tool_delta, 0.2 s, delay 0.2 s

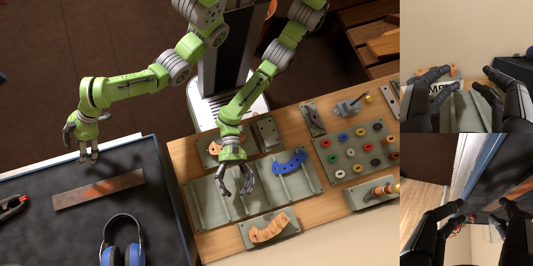R -397 914 234, -49 79 -37, 61 0 -80, 65, tips 18 -12 146, 18 69 147, -18 52 147, -18 -9 146. L 108 978 98, 6 -1 -100, -100 -1 -6, 60, tips 18 38 147, 18 -38 147, -18 -20 146, -18 19 146. Base. Camera 1082, -1 96 29, 100 1 0

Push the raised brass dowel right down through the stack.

R500501501500500500499t499500500i500500500m500500500r500500500 L488498498500498501499t500500500i500500500m500501499r500500499 B500500500
